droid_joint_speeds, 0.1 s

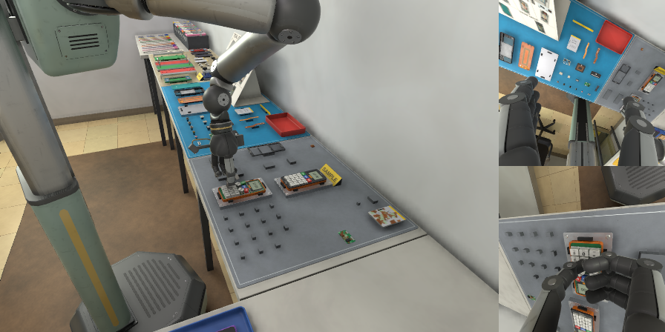R joints 82 45 -129 127 -77 -27 104, 276 -325 50, -11 -32 -94, 32 89 -34, 0, tips 0 0 145, 23 11 108, 0 11 108, -23 11 108. L joints 130 4 -125 74 -72 47 -115, 596 52 429, 0 0 -100, 0 -100 0, 126, tips 0 76 145, 23 -74 147, 0 -74 147, -23 -74 147. Torso joints 881. Base. Camera -113 -866 557, 54 63 -56, 76 -65 0

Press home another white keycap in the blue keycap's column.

[-0.14, -0.03, -0.02, -0.17, 0.12, -0.08, -0.13, 1.00, 0.000, 0.000, 0.000, 0.000, 0.000, 0.000, 0.000, 0.000, 0.000, 0.000, 0.000, 0.000, -0.01, -0.01, -0.01, -0.01, 0.00, 0.00, -0.01, 0.00, 0.000, 0.000, 0.000, 0.000, 0.000, 0.000, 0.000, 0.000, 0.000, 0.000, 0.000, 0.000, 0.000, 0.000, 0.000, 0.00]
